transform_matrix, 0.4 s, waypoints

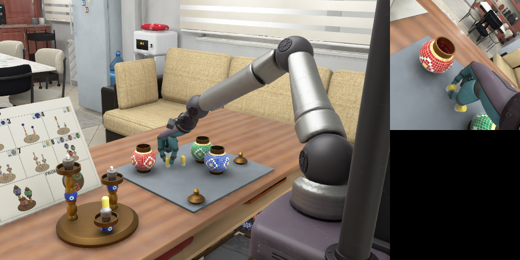R 673 -142 35, 0 -1 -100, 100 7 0, 5, tips 15 31 124, 16 59 125, 6 43 74, -10 40 65, -22 39 59. Base. Camera -220 772 566, 61 -73 -31, -76 -65 2
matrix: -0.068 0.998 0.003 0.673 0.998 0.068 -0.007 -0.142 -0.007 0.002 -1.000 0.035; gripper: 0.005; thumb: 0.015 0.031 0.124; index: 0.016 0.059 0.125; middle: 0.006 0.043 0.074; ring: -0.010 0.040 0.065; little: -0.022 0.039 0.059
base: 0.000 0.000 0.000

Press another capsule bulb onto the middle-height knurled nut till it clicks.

matrix: -0.068 0.998 0.002 0.673 0.998 0.068 -0.006 -0.141 -0.007 0.002 -1.000 0.048; gripper: 0.000; thumb: 0.016 0.042 0.121; index: 0.018 0.048 0.121; middle: 0.007 0.043 0.069; ring: -0.009 0.040 0.061; little: -0.021 0.040 0.056
